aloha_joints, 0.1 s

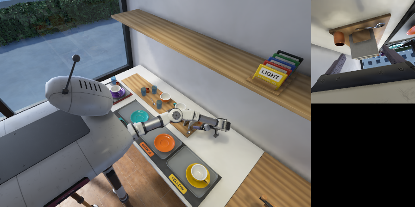R joints 11 98 129 44 89 108 -137, 848 -152 117, -1 77 -64, -100 -1 0, 110. Torso joints 633. Base. Camera 88 -490 1123, 46 52 -72, 76 -65 1
[0.186, 1.711, 2.247, 0.775, 1.548, 1.886, -2.385, 1.00, 0.633, 0.000, 0.000, 0.000]

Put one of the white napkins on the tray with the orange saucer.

[0.143, 1.702, 2.253, 0.827, 1.556, 1.852, -2.411, 1.00, 0.633, 0.000, 0.000, 0.000]
